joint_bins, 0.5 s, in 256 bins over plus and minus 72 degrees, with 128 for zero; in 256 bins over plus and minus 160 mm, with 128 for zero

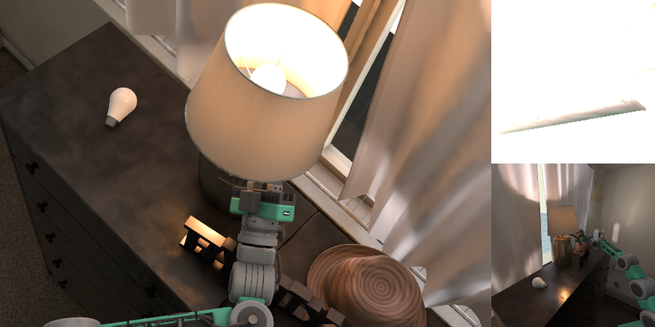R joints 83 43 0 46 -77 -28 133, 431 -557 304, 88 -8 47, 41 63 -66, 26. Torso joints 516. Camera -161 -346 1271, 48 -15 -87, -2 -99 16

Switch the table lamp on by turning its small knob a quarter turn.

133 103 138 157 124 133 114 61 128
